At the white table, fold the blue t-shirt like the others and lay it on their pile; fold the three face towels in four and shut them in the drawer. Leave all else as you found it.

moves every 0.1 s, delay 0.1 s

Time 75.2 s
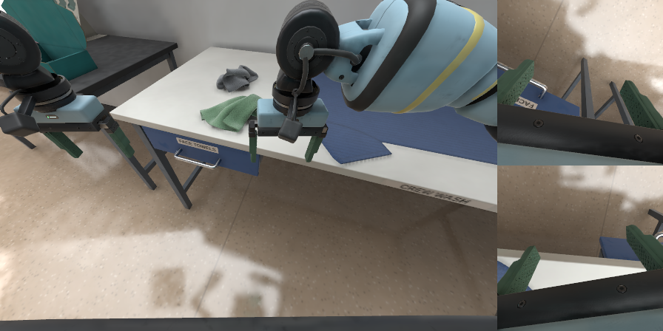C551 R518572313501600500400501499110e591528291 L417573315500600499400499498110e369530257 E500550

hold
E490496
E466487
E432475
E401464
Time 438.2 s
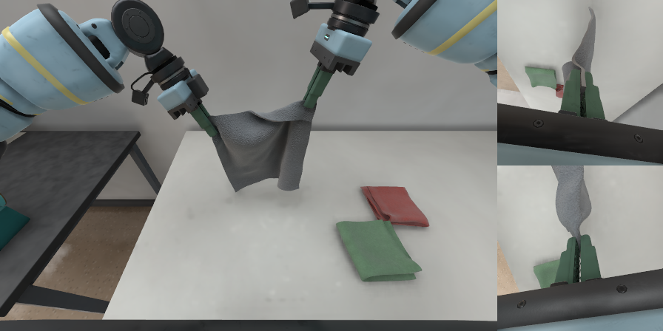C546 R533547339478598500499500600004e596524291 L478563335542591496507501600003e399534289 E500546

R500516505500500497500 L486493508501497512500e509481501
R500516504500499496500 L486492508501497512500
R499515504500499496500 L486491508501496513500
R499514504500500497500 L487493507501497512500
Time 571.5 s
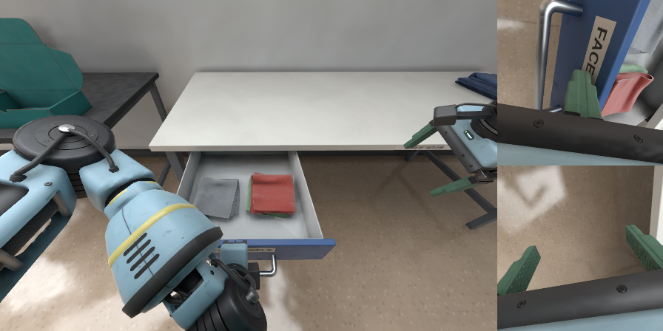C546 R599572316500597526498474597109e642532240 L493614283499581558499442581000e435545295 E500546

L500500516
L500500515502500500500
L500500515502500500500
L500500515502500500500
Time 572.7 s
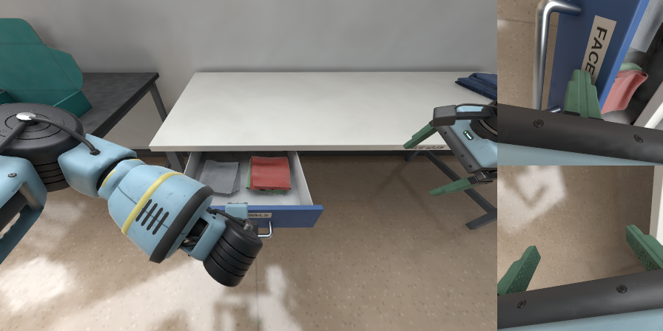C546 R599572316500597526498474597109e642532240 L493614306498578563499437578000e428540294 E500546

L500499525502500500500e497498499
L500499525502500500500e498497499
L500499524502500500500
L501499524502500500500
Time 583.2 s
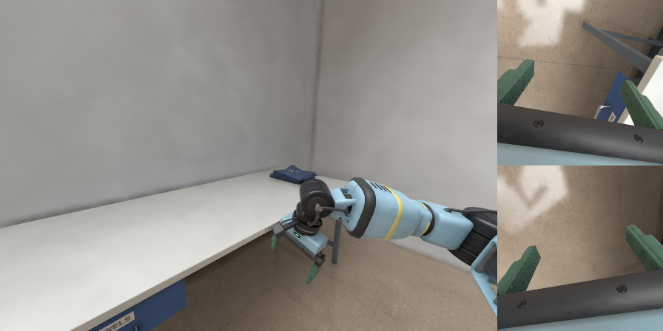C512 R531594353483597520436474573109e612551320 L385587229483597519437474573110e386545143 E460512

R525518491
R526518491
R526519492
R524517493
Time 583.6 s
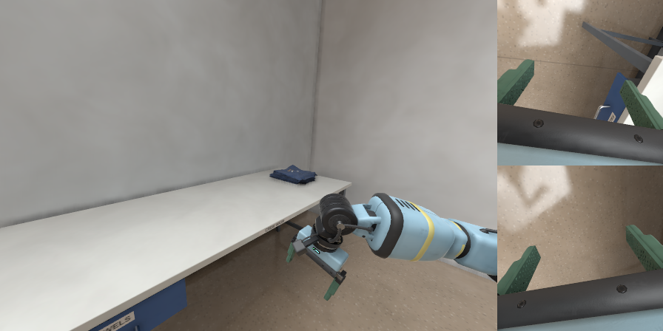C512 R542602349483597520436474573109e621558311 L385587229483597519437474573110e386545143 E460512

R515510495
R505504498
hold
hold
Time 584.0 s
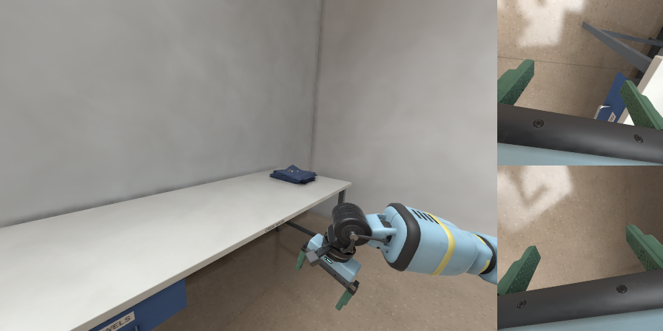C512 R547606347483597520436474573109e626561305 L385587229483597519437474573110e386545143 E460512

R500499500
R500495500e501493500 L500496500e499503501
R500489500e501481499 L500489500e498503502
R500483500e501472499 L500482500e499497502
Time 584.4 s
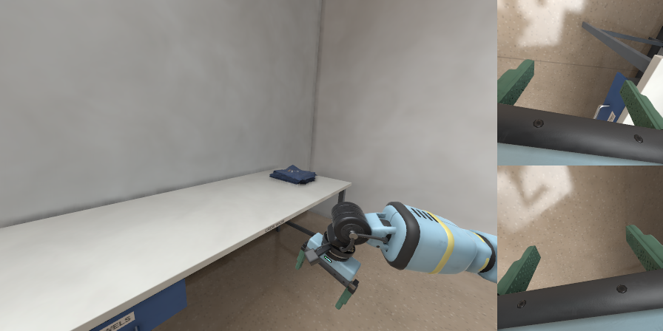C512 R547605348483597520436474573109e626560305 L385587229483597519437474573110e386547143 E460512

R500476500500500501500e501467499 L500476500501500500500e499491502
R500473500e501467499 L500473500e499489503
R500470500e500469500 L500470500e499487505
R499472500e500472500 L500473500e499486505
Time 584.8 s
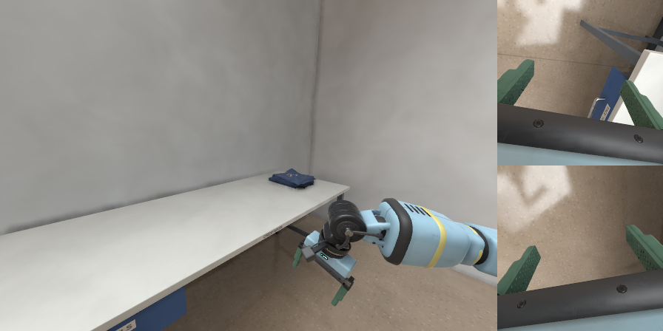C512 R545605350482596520436474573109e625558307 L383586231483596520437474573110e384554147 E460512

R500477500e500474500 L500477500e500486503
R500479500e500475500 L500478500e500486503
R500476500e500474500 L500476501e500485503
R500476500e500474500 L500477500e501485503
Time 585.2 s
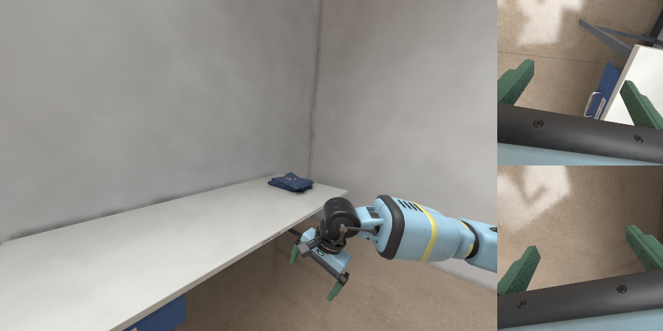C512 R543604352482596520436474573109e623556309 L382585233483596520437473573110e382558150 E460512

R500478500e500474500 L500479500e501486503
R500481500e500474500 L500482500e501487503
R500487500e500477500 L500487500e502491502
Re500484500 L500495500499500499500e501499503
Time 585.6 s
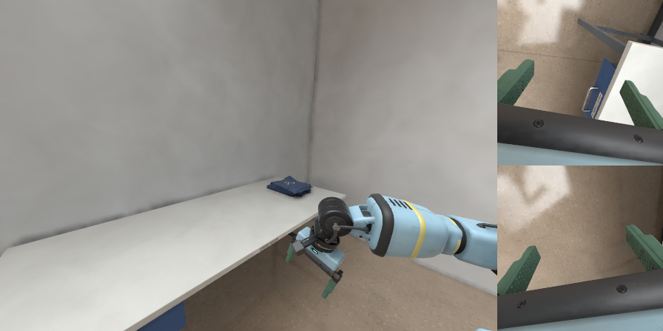C512 R541606355482596519436474573109e620554312 L379588236483596520437474573110e380563154 E460512

Le500504503
R500502499499500499500
R500498500
hold
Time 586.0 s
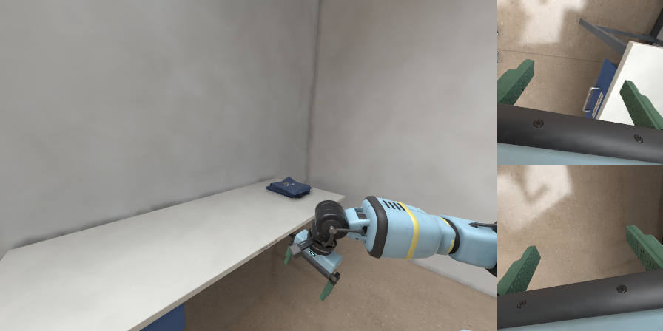C512 R540608355483597519436475573109e620554312 L379589237484597519437475573110e380565156 E460512

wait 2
L500500500 B501499500
B501497500
B502496500
B502495500
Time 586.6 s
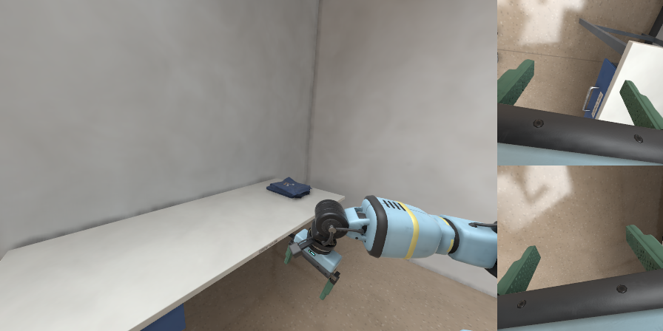C512 R541607355483597519436475573109e620554313 L379589237483597519437475573110e380565156 E460512

B502494500
R500500500 B503493500
B504491500
B504490500
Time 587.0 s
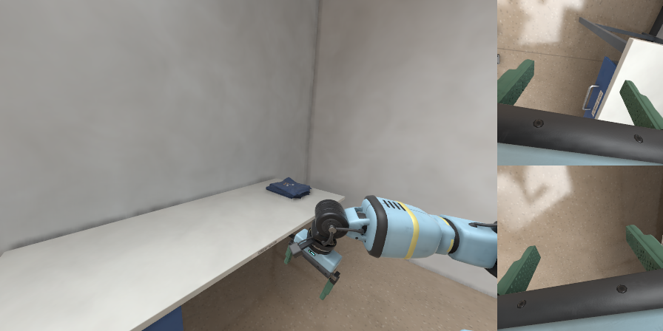C512 R540607355483597519436475573109e620554313 L379589237483597519437475573110e380565156 E460512

B504489500
B505488500
B506487500
B506485500
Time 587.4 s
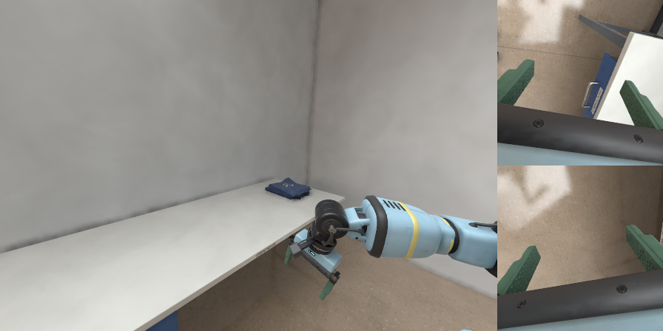C512 R541607355483597519436475573109e620554312 L379589237483597519437475573110e380565156 E460512

B506484500
B507483500
B508482500
B508481500
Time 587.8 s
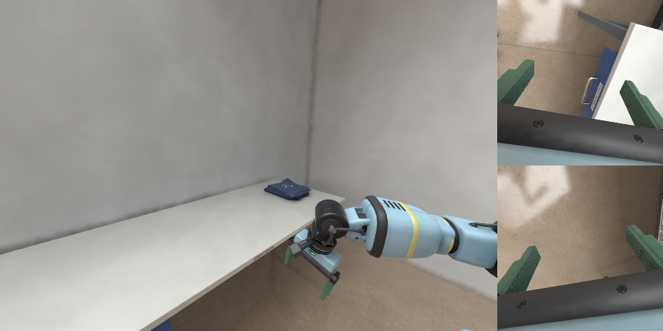C512 R541607355483597519436475573109e620554312 L379589237483597519437475573110e380565156 E460512

B508479500
B509478500
B509478500
B509477500
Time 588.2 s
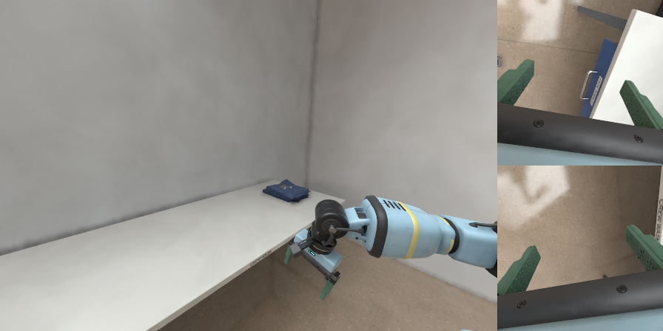C512 R541607355483597519436475573109e620554312 L379589237483597519437475573110e380565156 E460512

B510476500
B511474500
B511473500
B511472500
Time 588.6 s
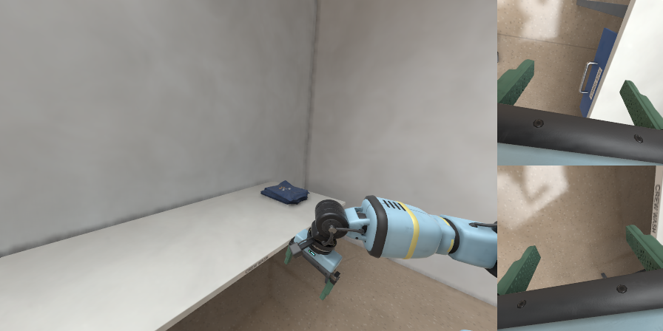C512 R541607355483597519436475573109e621554314 L379589237483597519437475573110e381565157 E460512

B512472499
B512471499
B512470500
B513469500
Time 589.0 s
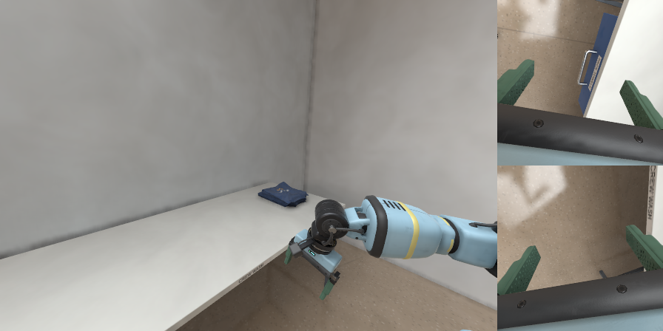C512 R541607355483597519436475573109e620554312 L379589237483597519437475573110e380565156 E460512

B513468500
B513467500
B514466500
B514466500
